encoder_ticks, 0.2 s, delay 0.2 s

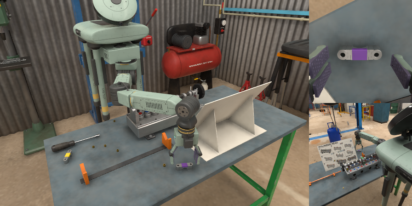R joints 34 97 -86 58 -86 98 -130, 879 -52 49, -1 0 -100, -42 -91 1, 88. Torso joints 601. Base. Camera 1372 -467 652, -77 44 -47, 51 86 -3
2433,3154,1070,2710,1070,3160,564,88,601,0,0,2048

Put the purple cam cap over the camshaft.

2436,3153,1070,2719,1067,3154,570,88,601,0,0,2048
